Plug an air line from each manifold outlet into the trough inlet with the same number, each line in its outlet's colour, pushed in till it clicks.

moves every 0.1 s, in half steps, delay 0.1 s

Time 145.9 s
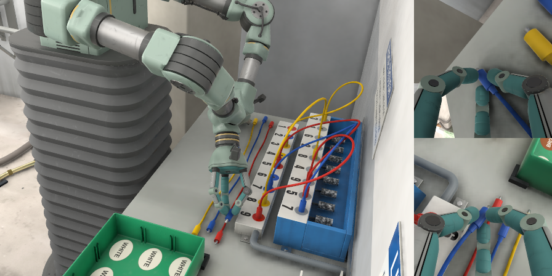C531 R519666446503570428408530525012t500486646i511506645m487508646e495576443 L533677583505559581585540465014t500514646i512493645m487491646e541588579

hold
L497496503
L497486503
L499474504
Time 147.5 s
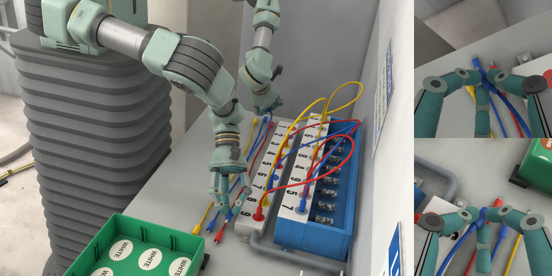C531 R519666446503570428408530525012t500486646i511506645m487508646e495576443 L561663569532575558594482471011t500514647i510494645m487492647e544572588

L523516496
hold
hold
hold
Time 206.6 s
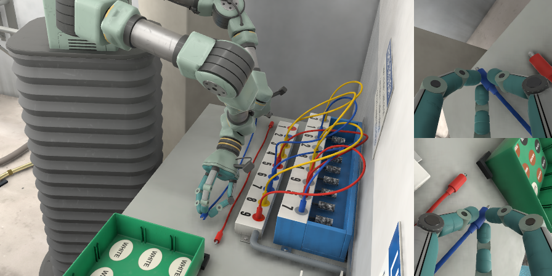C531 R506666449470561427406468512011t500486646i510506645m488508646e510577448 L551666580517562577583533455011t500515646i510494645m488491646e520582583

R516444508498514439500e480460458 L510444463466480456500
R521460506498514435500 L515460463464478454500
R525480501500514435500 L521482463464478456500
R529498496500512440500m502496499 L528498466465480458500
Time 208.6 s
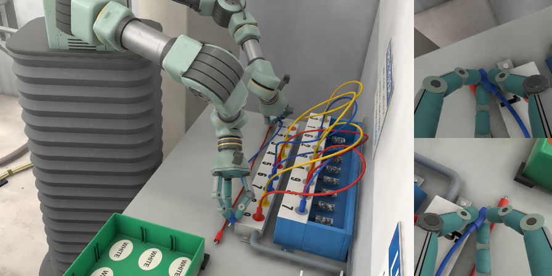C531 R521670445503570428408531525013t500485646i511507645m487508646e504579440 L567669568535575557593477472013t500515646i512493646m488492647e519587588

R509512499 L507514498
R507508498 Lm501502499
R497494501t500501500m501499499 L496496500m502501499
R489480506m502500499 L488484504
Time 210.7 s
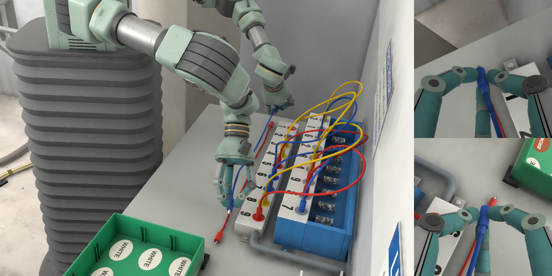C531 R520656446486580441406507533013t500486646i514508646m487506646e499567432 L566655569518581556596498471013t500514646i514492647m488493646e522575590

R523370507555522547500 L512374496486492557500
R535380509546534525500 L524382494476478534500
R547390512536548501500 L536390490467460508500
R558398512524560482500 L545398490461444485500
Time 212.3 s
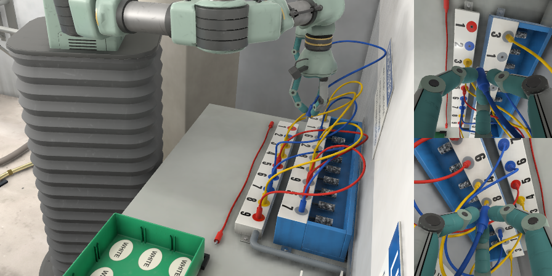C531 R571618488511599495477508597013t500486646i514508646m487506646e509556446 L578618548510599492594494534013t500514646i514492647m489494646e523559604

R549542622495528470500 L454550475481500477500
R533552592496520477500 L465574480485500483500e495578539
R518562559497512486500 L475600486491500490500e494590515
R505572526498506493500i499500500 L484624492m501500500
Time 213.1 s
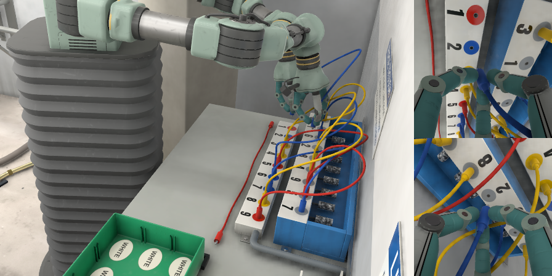C531 R578640507525596489493513599013t500486646i514508646m487506646e517572462 L571652543520596483593487535012t500514646i513492647m488494646e520586612

R497548503m502500500 L497558503m502500500
R497526501 L497528503
hold
Rm502499499 L496500500
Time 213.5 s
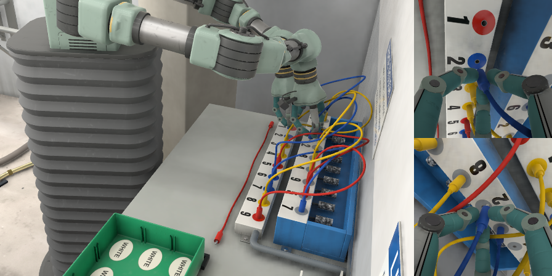C531 R578647507525596489493513599013t500486646i513508646m488507646e516576463 L571660543521596483593487535012t500514646i513493647m489494646e519591610

hold
Rt500501499
hold
hold
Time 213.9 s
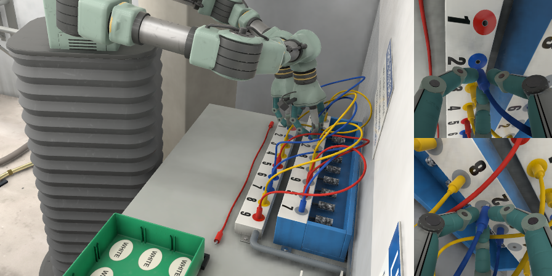C531 R578647507525596489493513599013t500486646i513508646m488506646e516576463 L571660543521596483593486535012t500514646i513493647m489494646e519591610

R496498500
hold
hold
hold
hold
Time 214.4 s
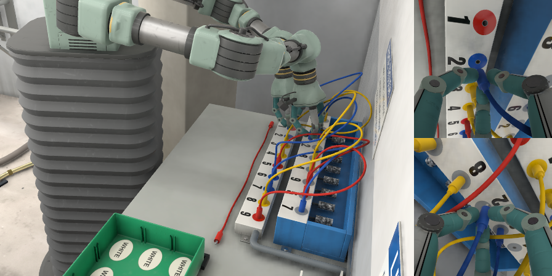C531 R578647507525596489493513599013t500486646i513508646m488506646e516577462 L571660543521596483593486535012t500514646i513493647m489494646e519591610

hold
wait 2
R497504501501500498500 L499502502
R498512499 L501508503
R504520501501500496500 L501514503
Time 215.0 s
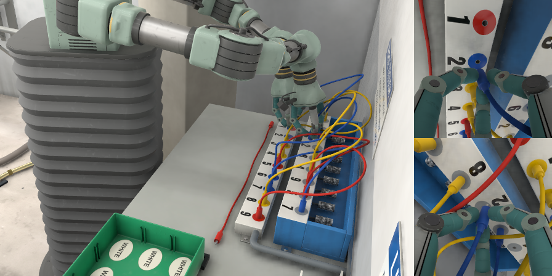C531 R578648507525596489493513599013t500486646i513508646m488506646e516577462 L571661543521596483593486535012t500514646i513493647m489494646e519591610

R510518502502500494500 L502514501
R520512504505500493500 L500510500
R525506503505500493500
R525502503505500493500 L497502501
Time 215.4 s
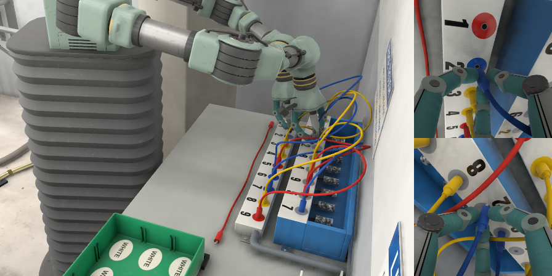C531 R581651507528596491493512599013t500486646i513508646m488506646e516580463 L572663543521596483593487535012t500514646i513493647m489494646e518593609

R518502503502500494500 L497502501
R510504502 L497504501
R502506501500500500500 L497506501
R500504500503500510500 L497504501506500507500
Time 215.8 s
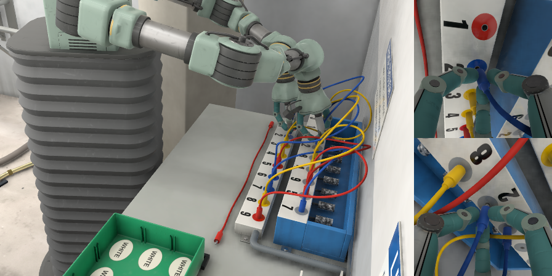C531 R584652508530595492494510599013t500486646i513508646m488506646e516581464 L572664543521596483593487535012t500514646i513493647m489494646e518593609

R498502499505500521500 L498502499512500513500
R501500498508500533500t500501500 L501498498520498521500i497502498m502501499
R501500498511498539500 L500498496522498526500
R501498498511498537500 L500498496521500523500
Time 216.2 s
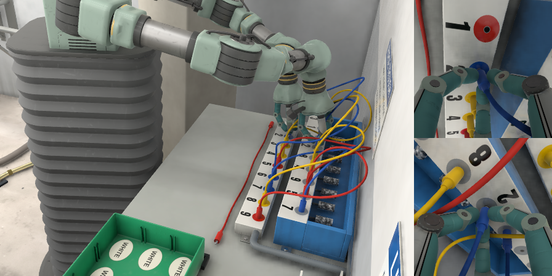C531 R584653507517598495492506600012t500486646i513508646m488506646e518581471 L572665543513599490593492535012t500514646i512493646m489494646e519590599

R498496499508498529500 L499496497516500519500
R497496501506500517500
hold
hold
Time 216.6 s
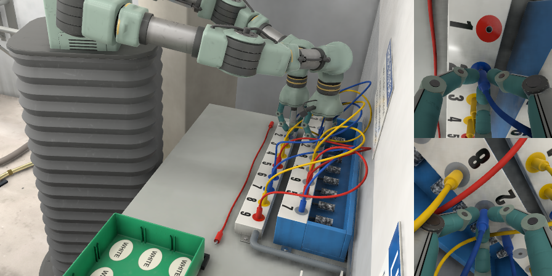C531 R585653507501600500491500600012t500486646i513508646m488506646e520580479 L573665543502600499594499535012t500514646i512493646m489494646e519588589

hold
R493496502
hold
hold
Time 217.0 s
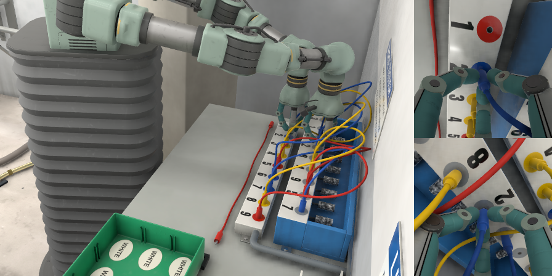C531 R585653507501600501491500600012t500486646i513508646m488506646e520580479 L572665543502600499594498535012t500514646i512493646m489494646e519588589

hold
hold
R493496502 L493496502
hold
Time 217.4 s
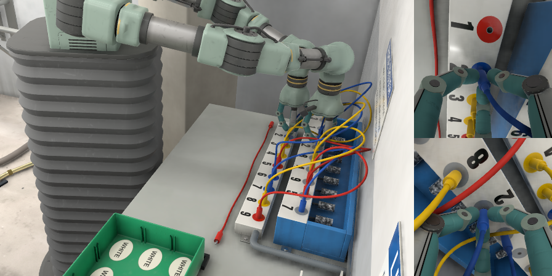C531 R585653507501600500491500600012t500486646i513508646m488506646e520580478 L572665543502600499594498535012t500514646i512493646m489494646e519588589

hold
R493496502
hold
hold
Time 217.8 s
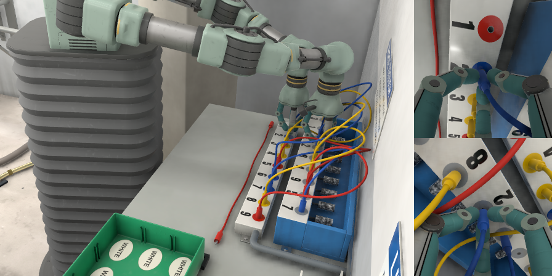C531 R584653507501600500491500600012t500486646i513508646m488506646e520580478 L572665543502600499594498535012t500514646i512493646m489494646e519588589

hold
Rt500505498i494496497m506497497
Rt500510495i487492493m513493493
Rt500515492i482489488m519490488
Rt500515492i482490488
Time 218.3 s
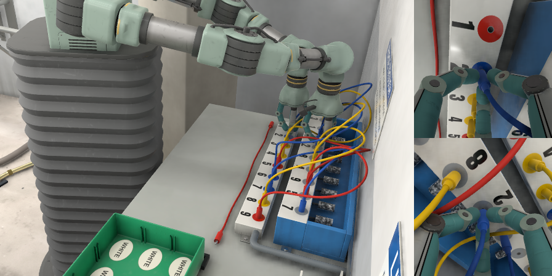C531 R584653507501600500491500600008t500488645i511506645m489505645e520580478 L572665543502600499594498535012t500514646i512493646m489494646e519588589

R495498502
R493500502
R493504502
R493510502
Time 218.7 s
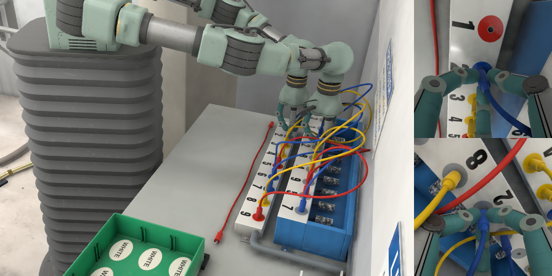C531 R584654507501600500491500600008t500488645i511507645m490505645e520581478 L572665543502600499594498535012t500514646i512493646m489494646e519588589

R493518502t500516491i480488487m521489486
R493526502499500497500t500518489i478487484m523487483
R493534502t500520488i476485482m525486481
R493540502
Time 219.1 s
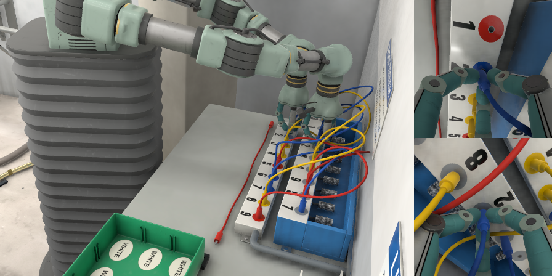C531 R584655507503600500491500600007t500489645i510506644m490505644e519582478 L572665543502600499594498535012t500514646i512493646m489494646e519588589

R493542502500500500500
R493536502 L499498502
R491530501
R491520501
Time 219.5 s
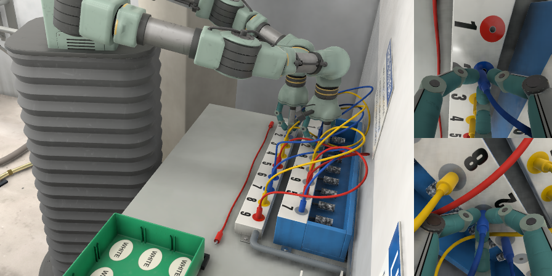C531 R584657507504600500491500600007t500488645i510506643m490504644e519583479 L571665543502600499594498535012t500514646i512493646m489494646e519588589

R491510501500498504500
R491500501500500506500
R491496501
R491496501
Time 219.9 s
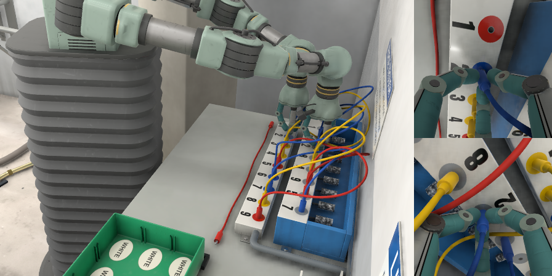C531 R584656507502600500491500600007t500488645i510506644m490504644e520582479 L572665543502600499594499535012t500514646i512493646m489494646e519588589

hold
L493494502500500500500
hold
L495496502
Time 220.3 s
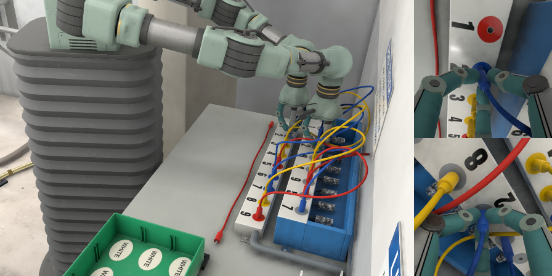C531 R584656507501600500491500600007t500488645i510506644m490504644e520582479 L572665543502600499594499535012t500514646i512493646m489494646e519588589

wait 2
L495490502
L495484502
L495480502
L495480502
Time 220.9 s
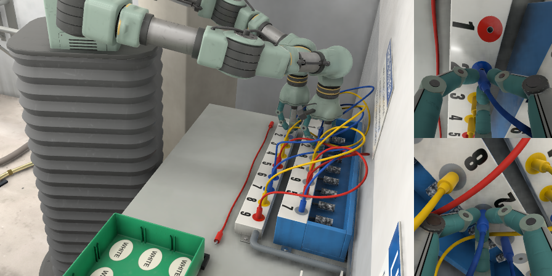C531 R584656507502600500491500600007t500488645i510506644m490504644e520582479 L572664543502600499594499535012t500514646i512493646m489494646e520587590

hold
L495490502
hold
hold
hold
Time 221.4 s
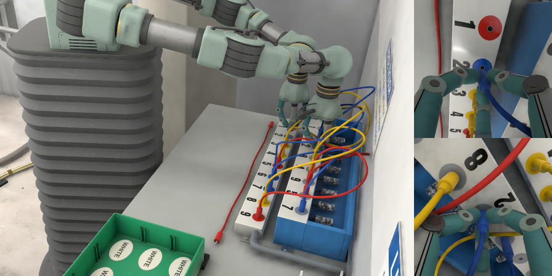C531 R584656507502600500491500600007t500488645i510506644m490504644e519582479 L572662543502600499594499535012t500514646i512493646m489494646e520586591

L496498500497500490500
L496500500496500483500
L493506502495500481500
L494510500494500483500
L494514500
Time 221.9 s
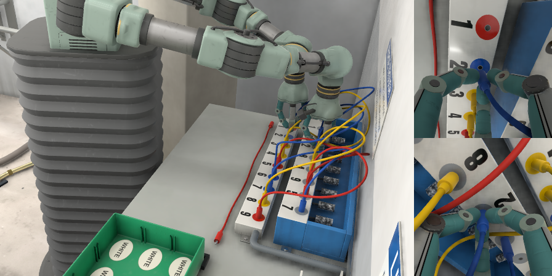C531 R584656507502600500491500600007t500488645i510506644m490504644e519582479 L572663543510599497593492535012t500514646i512493646m489494646e520588597

L496512500
L496508500502500505500
L497502501506500513500
L496500500508500518500
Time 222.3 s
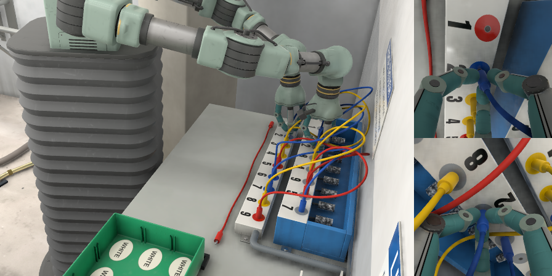C531 R584656507502600500491500600007t500488645i510506644m490504644e519582479 L572666543512599496593490535011t500514646i512493646m489494646e520589596

L496498500506500517500
L496498500504500512500
L495496502502500507500
hold
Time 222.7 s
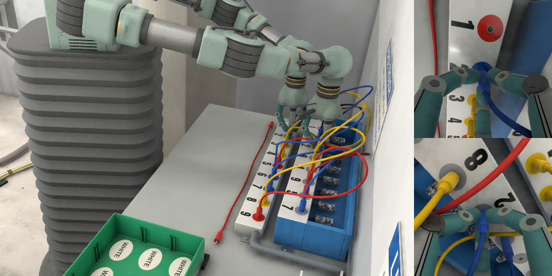C531 R584656507502600500491500600007t500488645i510506644m490504644e520582479 L572666542502600499594498535011t500514646i512494646m489494646e519588588

hold
L493498502
Lt500497499i496502499m504501499
Lt500492497i490505495m510505495
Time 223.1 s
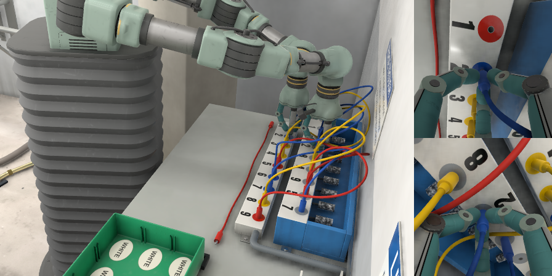C531 R584656507502600500491500600007t500488645i510506644m490504644e519582479 L572666543502600500594499535011t500514646i512494646m489494646e519588588

Lt500486493i484509490m516509490
Lt500484492i481511488m519511487
hold
L492498503
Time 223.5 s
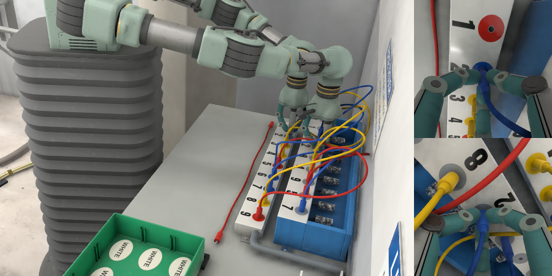C531 R584656507502600500491500600007t500488645i510506644m490504644e519582479 L572666542502600500594499535008t500513646i510494645m490495645e519588588

L492500503
L492506503t500484491i480511487m520511487
L492514503t500482489i478513484m523512484
L492522503t500480488i476514482m525513482
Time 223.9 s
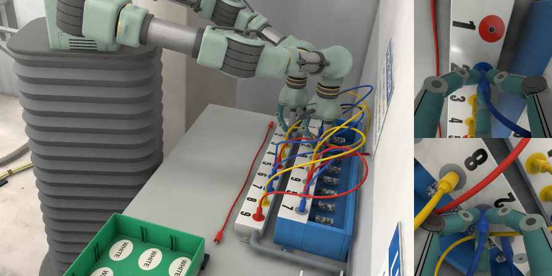C531 R584656507502600500491500600007t500488645i510506644m490504644e519582479 L572666543502600500594498535008t500513646i510494645m490495645e519589589

L492530503499500497500t500479487i475515480m526514480
L490536503
L490542505i475515481
L490542505
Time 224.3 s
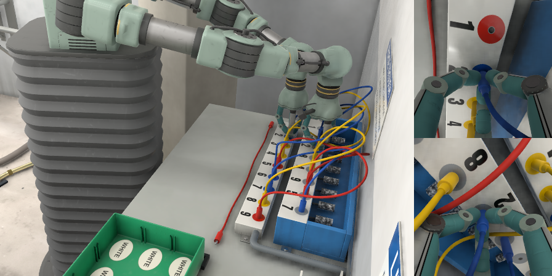C531 R584656507502600500491500600007t500488645i510506644m489504644e520582479 L572668542504600499594497535007t500512645i509494644m490495645e518591588

hold
L491524505
L491514505
L493504506500500504500
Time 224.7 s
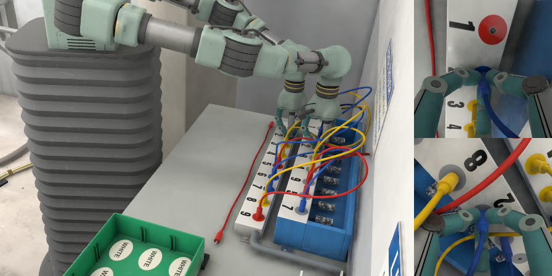C531 R584656507502600500491500600007t500488645i510506644m489504644e520582480 L572669542504600499594497535007t500513645i510495644m490496644e518591588

L494496504502500505500
L494494504
hold
hold
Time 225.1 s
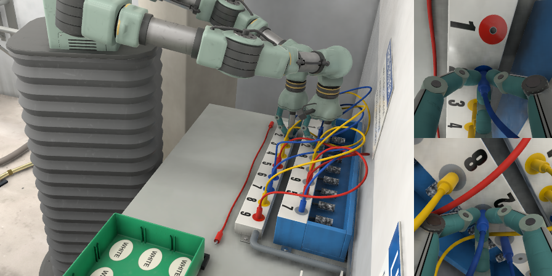C531 R584656507501600500491500600007t500488645i510506644m489504644e519582479 L572669542502600500594499534008t500513645i510495644m490495644e519590587

hold
Rt500518489i479488485m523489484 Lt500481489i478513484m523512484
Rt500508495i489494493m512495493 Lt500491495i489506493m512506493
Rt500497500i502501500m499503500 Lt500503500i502498500m498498500
Rt500493501i507504502m494506502 Lt500507501i508495502m493495502
Rt500492501i508504502m493506502 L494496504t500507501i508495502m493494502
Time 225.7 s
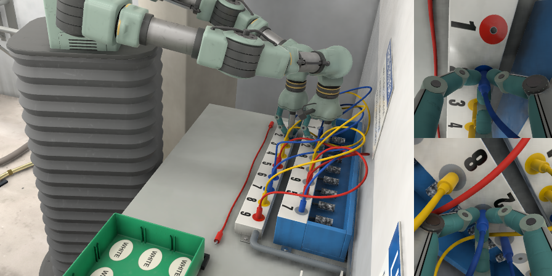C531 R584656507501600500491500600011t500486645i511507644m488505645e519582479 L572668542501600500594499534011t500515646i511494645m488495645e519590588

Rt500494501i507504502m494506502 Li507496502m494495502
Rt500498500i503501501m497502501 Lt500501501i503499501m497498501
Lt500499500m499499500
R496494500t500501500i499500500m501499500 Li499500500
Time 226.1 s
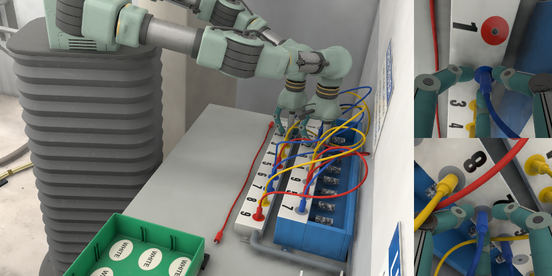C531 R584656507501600500491500600026t500479646i518510647m482511647e519582479 L571668543501600500594499535025t500521647i518490647m482490647e519590588

R496492500i499500500m501499500 L495494502i499500500
R496480500 L495480502
R495460502 L495460502
R495432502 L495430502
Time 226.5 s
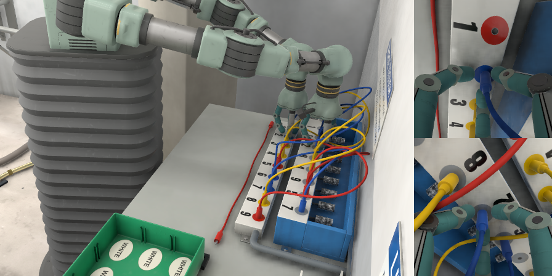C531 R584654507501600500491500600024t500480646i517510647m483510647e520581478 L571666543501600500594499534025t500520647i517490647m482490646e519588589

R496406500 L495402502
R494382500 L495374502m501500500
R493364502 L495350502
R487356501 L490338505
